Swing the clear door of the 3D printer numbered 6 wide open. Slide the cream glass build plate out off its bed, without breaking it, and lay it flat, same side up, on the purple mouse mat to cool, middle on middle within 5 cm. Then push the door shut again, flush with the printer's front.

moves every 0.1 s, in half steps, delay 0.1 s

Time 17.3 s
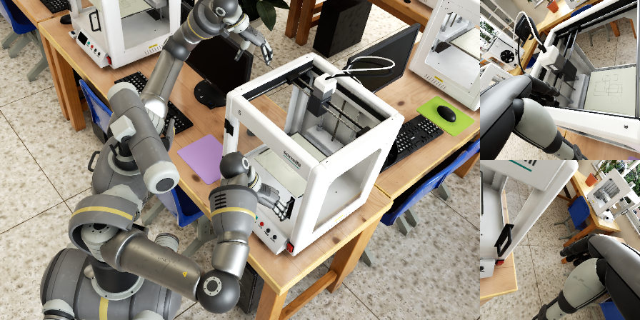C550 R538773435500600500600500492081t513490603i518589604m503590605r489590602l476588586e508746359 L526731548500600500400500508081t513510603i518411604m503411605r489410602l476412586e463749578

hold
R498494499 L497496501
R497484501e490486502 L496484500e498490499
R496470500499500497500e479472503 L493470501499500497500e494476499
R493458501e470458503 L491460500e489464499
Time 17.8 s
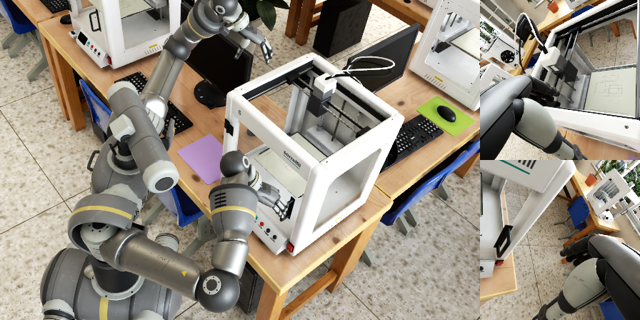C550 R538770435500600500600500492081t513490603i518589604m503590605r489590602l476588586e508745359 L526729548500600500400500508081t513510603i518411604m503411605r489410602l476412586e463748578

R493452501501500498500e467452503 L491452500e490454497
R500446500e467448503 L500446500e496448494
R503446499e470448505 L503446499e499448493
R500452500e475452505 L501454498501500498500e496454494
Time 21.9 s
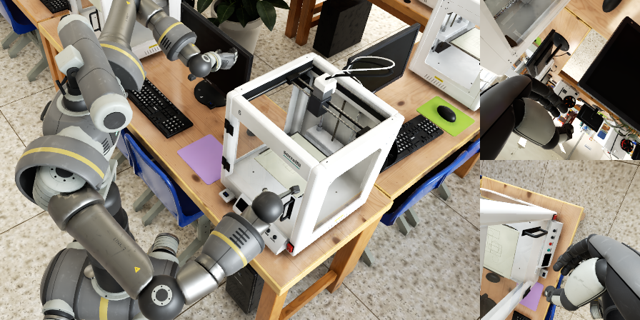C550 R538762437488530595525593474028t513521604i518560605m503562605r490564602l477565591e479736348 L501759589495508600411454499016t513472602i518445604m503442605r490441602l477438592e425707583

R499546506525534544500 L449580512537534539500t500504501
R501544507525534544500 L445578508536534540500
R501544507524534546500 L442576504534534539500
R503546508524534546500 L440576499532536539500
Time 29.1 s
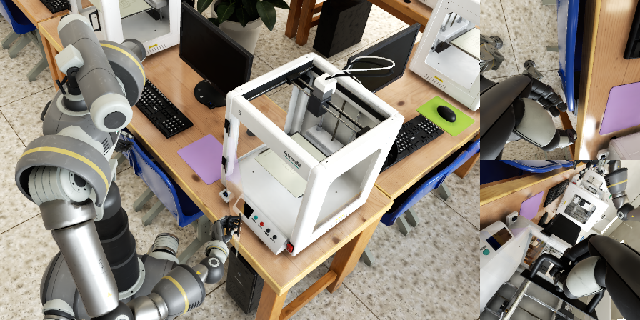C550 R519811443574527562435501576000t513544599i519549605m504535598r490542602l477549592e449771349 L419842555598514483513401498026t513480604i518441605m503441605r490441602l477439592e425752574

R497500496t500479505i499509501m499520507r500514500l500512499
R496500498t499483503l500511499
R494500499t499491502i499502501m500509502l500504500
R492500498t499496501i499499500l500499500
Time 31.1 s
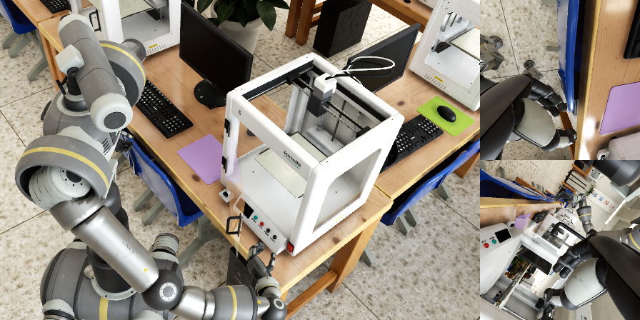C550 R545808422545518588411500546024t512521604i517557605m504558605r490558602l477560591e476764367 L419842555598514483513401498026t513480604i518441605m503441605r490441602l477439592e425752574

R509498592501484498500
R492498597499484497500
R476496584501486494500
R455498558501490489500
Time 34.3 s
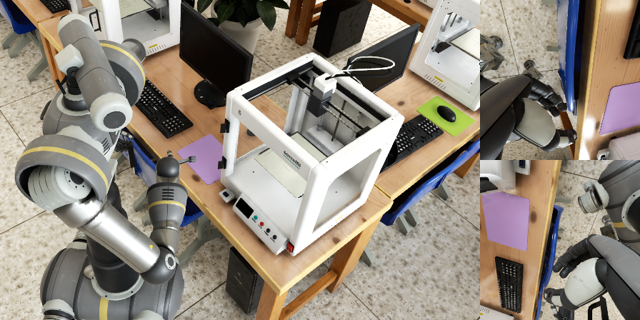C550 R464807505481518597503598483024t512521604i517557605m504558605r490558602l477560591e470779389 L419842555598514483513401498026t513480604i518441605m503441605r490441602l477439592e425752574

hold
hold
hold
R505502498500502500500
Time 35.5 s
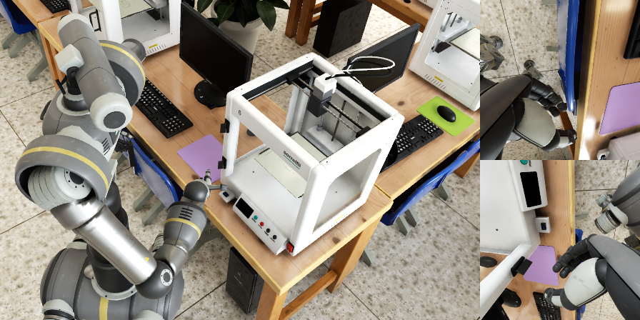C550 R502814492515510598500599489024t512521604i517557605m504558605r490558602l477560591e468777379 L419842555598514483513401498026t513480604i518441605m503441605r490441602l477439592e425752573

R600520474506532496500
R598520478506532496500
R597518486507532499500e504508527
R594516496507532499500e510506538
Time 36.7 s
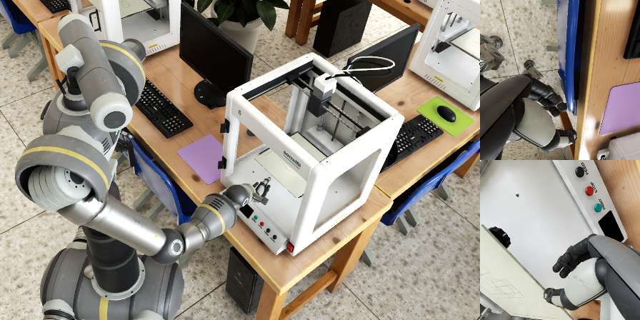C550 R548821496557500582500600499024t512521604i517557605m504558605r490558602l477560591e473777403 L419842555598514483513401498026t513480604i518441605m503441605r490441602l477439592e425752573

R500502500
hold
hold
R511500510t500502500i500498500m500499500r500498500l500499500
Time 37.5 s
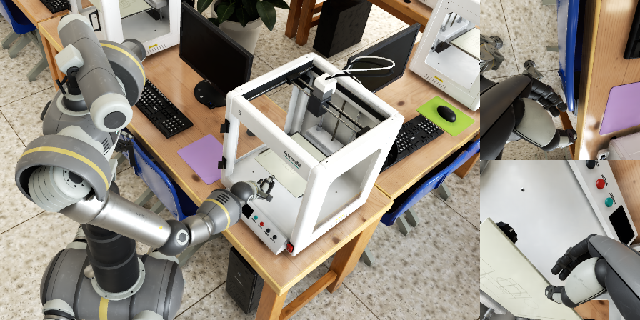C550 R552821500558500582500600499015t513526604i517553605m504553605r490553602l477555591e476774408 L419842555598514483513401498026t513480604i518441605m503441605r490441602l477439592e425752574

R517500515t500504500i500495500m500495500r500495500l499496500
Rt500504500i500494500m500495500r500495500l499496500
R504500502t500504500i500494500m500495500r500495500l500496500
Rt500504500i500494500m500495500r500495500l500496500
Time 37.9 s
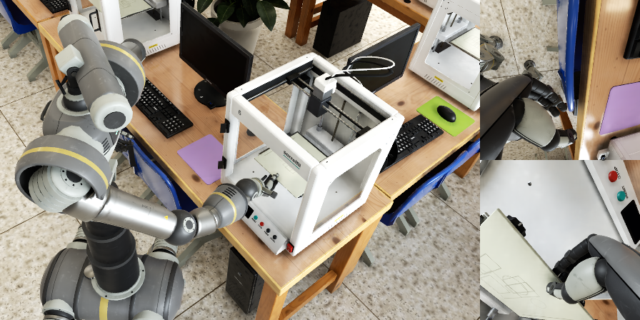C550 R555821502558500582500600499005t513530604i517547606m504547605r490547602l477551591e480769413 L419842555598514483513401498026t513480604i518441605m503441605r490441602l477439592e425752574

Rt500505500i500499499m500495500r500496500l500496500
Rt501509496i500493497m500498498r500497499l500494500
Rt503526487i499485493m500494496r501495498l500493500
R490498493t506538474i498477488m501489493r501493497e502500483
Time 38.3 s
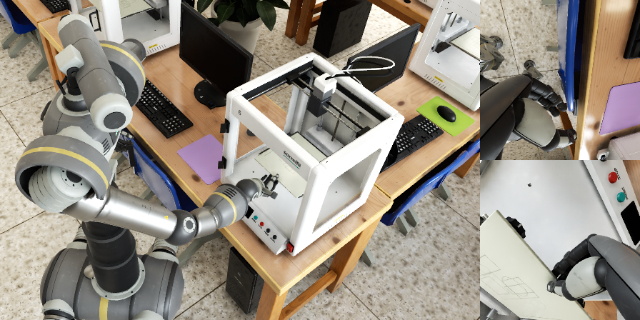C550 R555821502558501582500600499000t513532605i518545605m503545605r489545603l477545592e480769413 L419842555598514483513401498026t513480604i518441605m503441605r490441602l477439592e425752574

R481498484t507540471i498475486m501488493r501493496e497508467
R471500474i497474485r501492496e488520453
R465500471m499487493e479528449
R463500468e475528447
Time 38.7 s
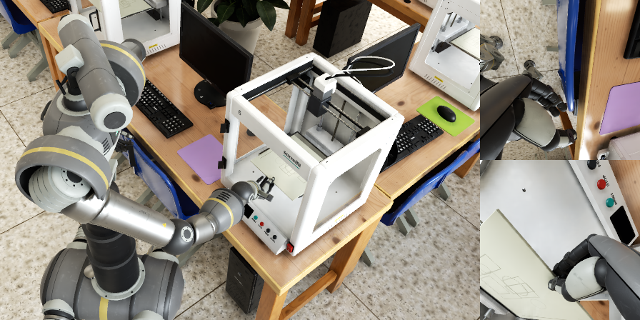C550 R551821498558501582500600499000t513534604i518544606m504545605r489544602l477541591e479771407 L419842555598514483513401498026t513480604i518441605m503441605r490441602l477439592e425752574

R464500469e475524452
R477500479e484514470
Re494504490
hold
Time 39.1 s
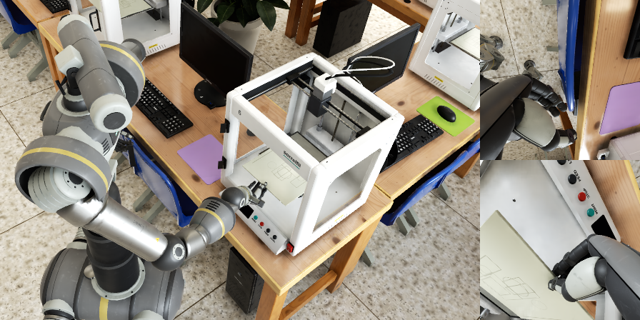C550 R545821493558501582500600499000t513534604i518544606m503544605r489544602l477540591e475776398 L419842555598514483513401498026t513480604i518441605m503441605r490441602l477439592e425752574

hold
R500498500502496501500t505531482i498480490m501491495r501494497 L500500500
Rt501512495i499493497m500497498r500498499
R501500498500496500500t500499500i500501500m500501500r500501500
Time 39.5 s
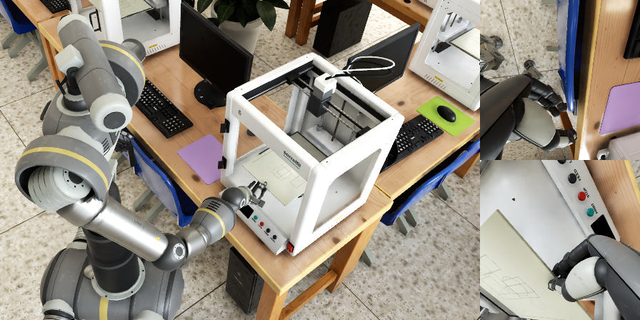C550 R545821493556501583500600499000t513533604i518544606m503545605r489545602l477540591e475775398 L419842555598514483513401498026t513480604i518441605m503441605r490441602l477439592e425752574

Rl500501500
R500498500i500501500r500501500l500502500
Rt500500499m500501500r500501500
R502500501t500498499i500502499m500503499r500503500l500504500
R504500502500498500500t500494500i500508499m500507499r500507499l499506500
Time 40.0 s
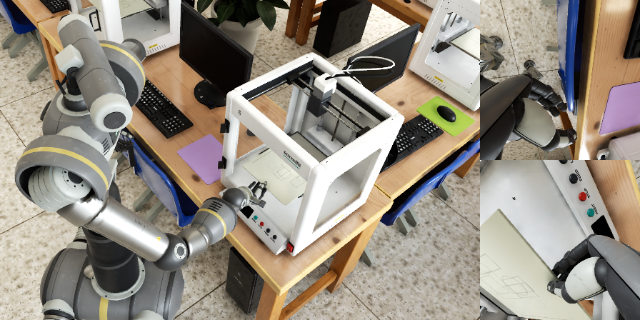C550 R545821493556501583500600499003t513531604i518546606m503547605r489547603l477542591e476775397 L419842555598514483513401498026t513480604i518441605m503441605r490441602l477439592e425752574

R515500501500496500500t500491501i500512499m500509500r501508499l499512500
R529502501500494500500t500493501i500509500r501507500
R541502503500492500500i500503501l500508500
R548500502499492502500t500499500i500499500l501505500
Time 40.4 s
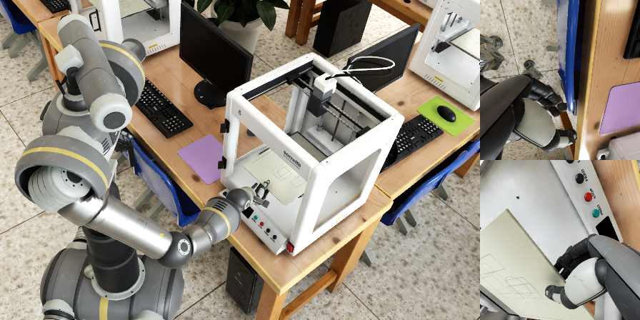C550 R549821494553500585500600499021t512523604i518557605m503556605r490555602l476554591e482769400 L419842555598514483513401498026t513480604i518441605m503441605r490441602l477439592e425752574

R548498502500494500500
R542498501500496500500
R522500500
hold
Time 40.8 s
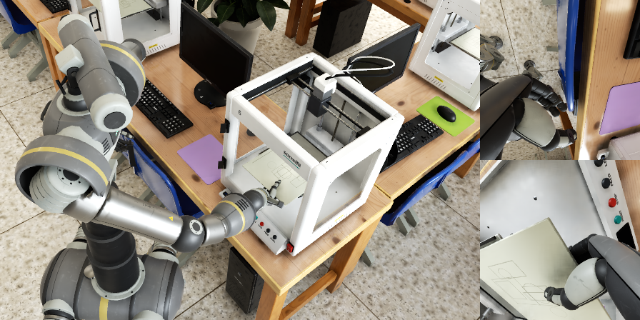C550 R558821494549501587500600499020t513523604i518555605m503556605r490556602l477557591e486763406 L419842555598514483513401498026t513480604i518441605m503441605r490441602l477439592e425752574

R500502500
hold
hold
Rt500501500m501498500r500498500l500499500
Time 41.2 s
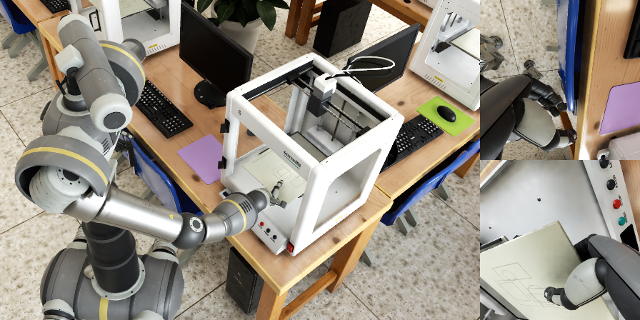C550 R559821494549501587500600499020t513523604i518555605m503556605r490556602l477558591e486763407 L419842555598514483513401498026t513480604i518441605m503441605r490441602l477439592e425752574

Rt500505500i500496500m501495500r500495500l500495500
Rm500495500r500495500
Rm500495500r500495500l500496500
Rt500504500i500496500m500495500r500495500l500496500
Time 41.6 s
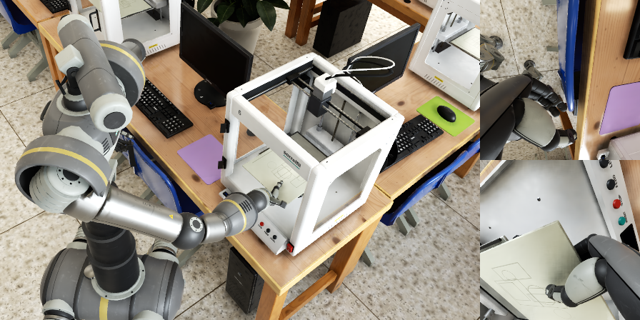C550 R559821494549501587500600499012t513527604i518552605m503552605r490551602l477553591e486763407 L419842555598514483513401498026t513480604i518441605m503441605r490441602l477439592e425752574

Ri500496500m500495500r500495500l500496500
Rt500503500i500496500m500495500r500494500l500496500
Rt500504500i500496500m500495500r500495500l500496500
Rt500504500i500496500m500495500r500498500l500496500
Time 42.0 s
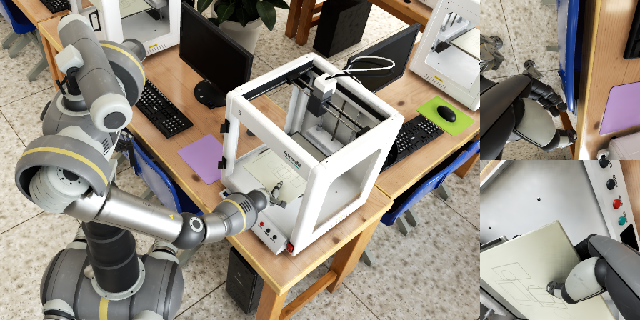C550 R559821494549501587500600499004t513530604i518548605m503546606r490546603l477549591e486763407 L419842555598514483513401498026t513480604i518441605m503441605r490441602l477439592e425752574

Rt500501500i500496500m500500499r500500499l500496500
Ri500496500m500499499r500498499l500497500
Rt502518493i499492497m500493497r500496498l500495500
Rt505533481i499484491m501488494r501495498l500499500
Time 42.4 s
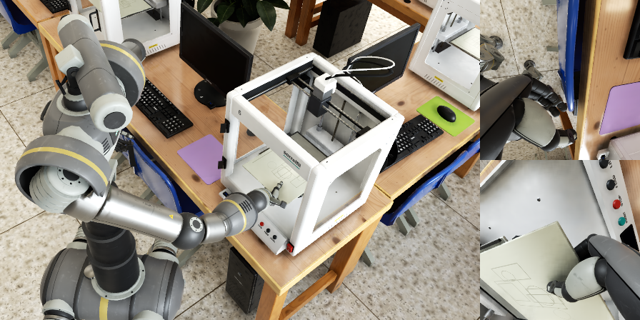C550 R559821494549501587500600499002t513531605i518545606m503545606r489545603l477545592e486763407 L419842555598514483513401498026t513480604i518441605m503441605r490441602l477439592e425752574

Rt507542470i498478486m501485492r501493497l501497499
R498498499503500499500l502497499
R488492489508500497500t507540471
R477486479514500494500
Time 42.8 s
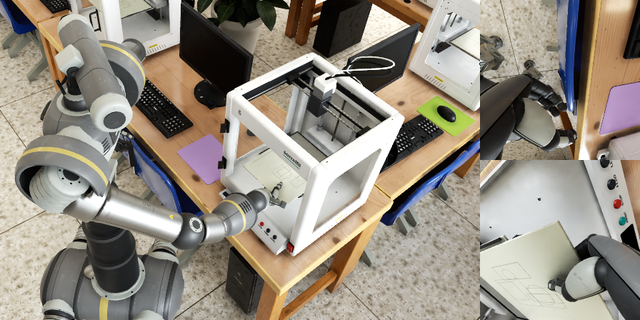C550 R558821494549499587501600500000t513534604i517544605m504544606r489544602l477544592e486763407 L419842555598514483513401498026t513480604i518441605m503441605r490441602l477439592e425752574

R470482471517500493500r502493497
R463480470517500493500
R458480468514500494500
R454482463512498495500
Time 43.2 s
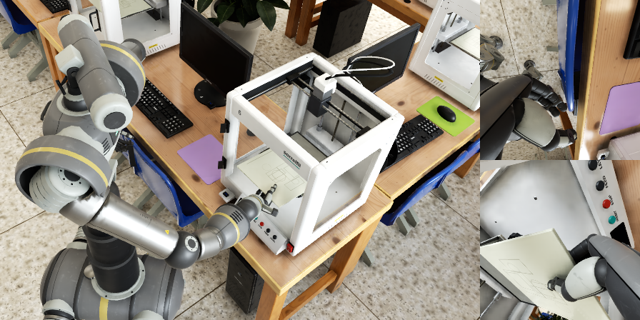C550 R552817488549488586506599511000t514533604i518544605m504544606r490543602l478542592e484766395 L419842555598514483514401498026t513480604i518441605m503441605r490441602l477439592e425752574

R451482460510500494500
R453480460510500494500r500496498l499499500
R468486475
hold
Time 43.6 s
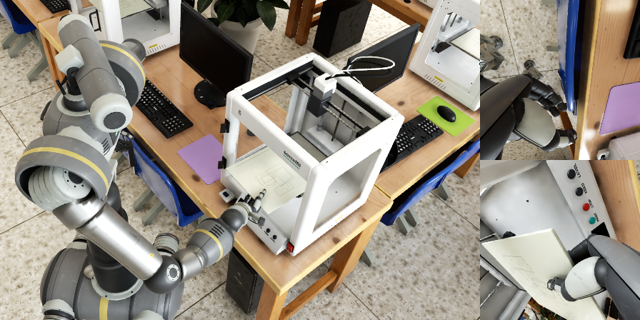C550 R542814479548481586509598516000t514534604i518544605m504544606r490542602l478540591e473774382 L419842555598514483513401498026t513480604i518441605m503441605r490441602l477439592e425752574

hold
hold
hold
hold
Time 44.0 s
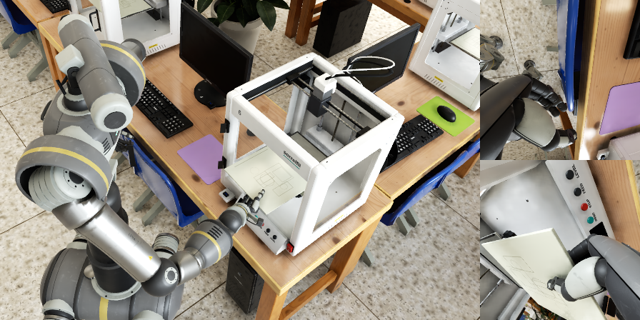C550 R542814479548481586510598516000t514534604i518544605m504544606r490543602l477540591e472774380 L419842555598514483514401498026t513480604i518441605m503441605r490441602l477439592e425752574

hold
R497498501
hold
R497498501
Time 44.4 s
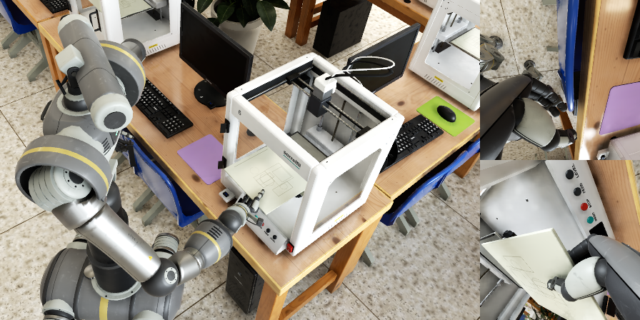C550 R541814479548481586510598516000t514534604i518544605m504544606r490543602l477540591e472774380 L419842555598514483514401498026t513480604i518441605m503441605r490441602l477439592e425752574

hold
hold
R472498475502500496500
R443498449501498494500t505540471m500485491l501499500
R430502435502498492500
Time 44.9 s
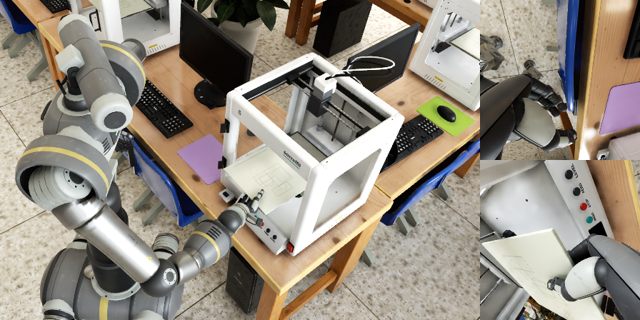C550 R540814478548481586510598516000t514534604i518544605m504544606r490543602l477540591e470776378 L419842555598514483514401498026t513480604i518441605m503441605r490441602l477439592e425752574

R435502438502496492500
R441514439503494495500
R445524436503492495500
R451538433501490494500
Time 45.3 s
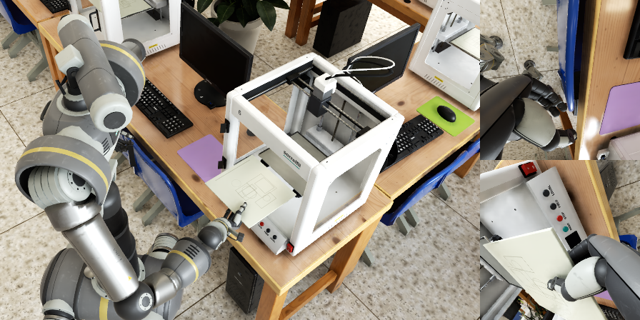C550 R526815464544479587514598516000t514534604i518544605m504544605r490542602l478539591e458777363 L419842555598514483513401498026t513480604i518441605m503441605r490441602l477439592e425752574

R456546431501486494500e544430453
R459554435500488496500e542442470
R456558444502490496500e519472485
R449562463502496496500e486510497
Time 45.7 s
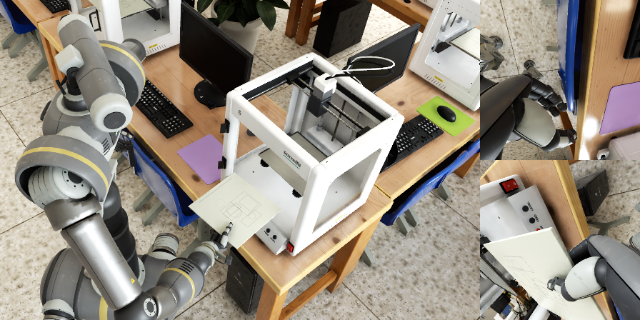C550 R516825450536479591516597516000t514534604i518544605m504544605r490542602l478539591e463765353 L419842555598514483514401498026t513480604i518441605m503441605r490441602l477439592e425752574

R443562480502502496500t504540472r500497499e460536504
R436566499503510499500e436558515
R433568513504516500500e422568526
R431570521503516499500
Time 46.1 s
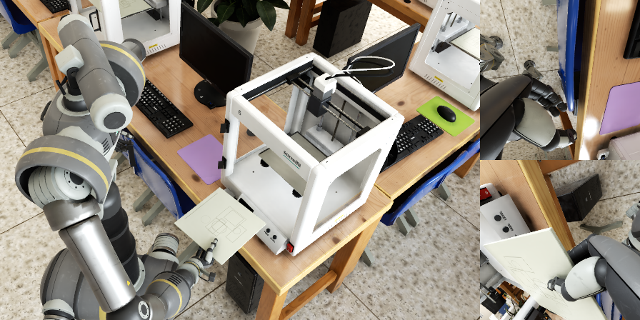C550 R504839445537478590518597516000t514534604i518544605m504544605r489543602l478539591e455771354 L419842555598514483514401498026t513480604i518441605m503441605r490441602l477439592e425752574

R431564526503514499500
R434554534502506501500
R438542543502498501500 L499502497
R443526552503486499500 L500510487501498494500
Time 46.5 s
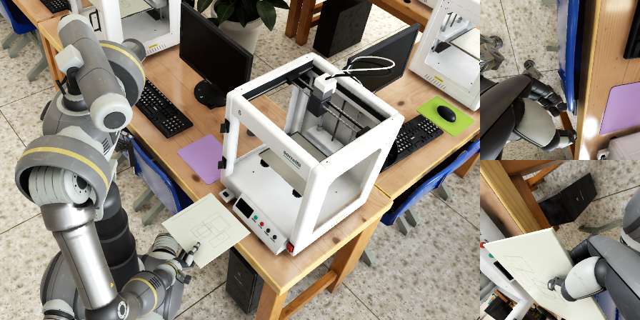C550 R490853450545478586519597515000t514534604i518545605m504544605r489543602l478539591e441783361 L419842555598514483513401498026t513480604i518441605m503441605r490441602l477439592e425752574

R444512562503476499500 L501520471502496487500
R448502568503468499500 L500524464502496483500
R449500570502466501500 L498524463502496483500
R449498570500466500500 L500526464502496483500
